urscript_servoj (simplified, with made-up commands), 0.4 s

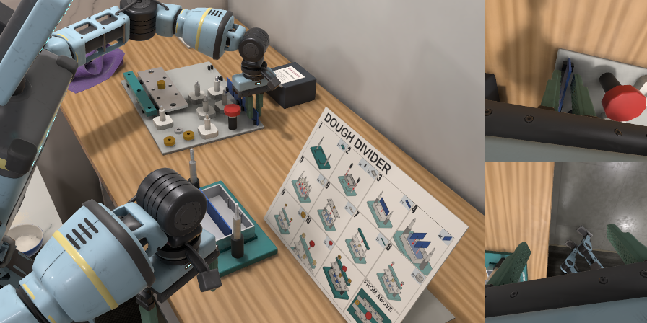R joints 141 64 -93 104 -76 105 -98, 468 -363 1058, 0 0 -100, -64 -77 0, 110. L joints 124 57 -108 72 97 -79 -51, 572 473 862, 0 0 -100, -91 -42 0, 16. Torso joints 386. Base. Camera 577 -953 1789, -2 79 -61, 100 2 -1
right: servoj([2.4629, 1.1139, -1.6178, 1.8157, -1.3239, 1.8265, -1.7191])
right: rq_move(0)
left: servoj([2.1645, 0.9982, -1.8779, 1.2618, 1.6898, -1.3717, -0.8893])
left: rq_move(218)
set_torso([0.386])
set_base([0.000, 0.000, 0.0000])

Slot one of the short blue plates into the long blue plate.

left: servoj([2.1744, 0.9960, -1.8916, 1.2615, 1.6961, -1.3666, -0.8898])
left: rq_move(255)
set_base([0.000, 0.000, 0.0001])
